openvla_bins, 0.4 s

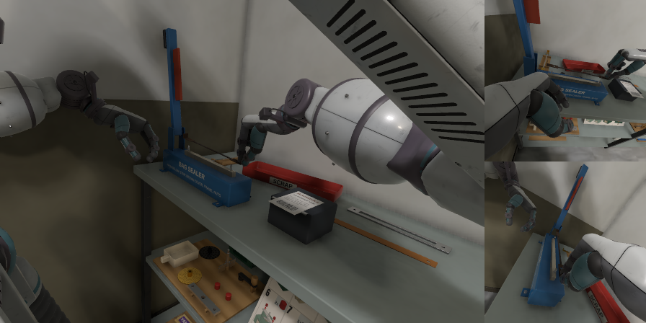R 6 -8 736, -32 81 49, -40 -59 71, 0, tips 21 50 152, 26 66 155, 9 55 79. L -277 -22 764, 46 86 -23, -57 8 -82, 30, tips 21 -33 153, 30 -83 155, 6 -83 155. Base. Camera 334, 10 -95 -29

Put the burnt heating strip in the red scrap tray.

195 126 151 125 120 123 0 130 128 129 128 128 128 128 129 128 128 128 128 128 128 128 66 128 128 128 128 128 128 128 128 128 128 128 128
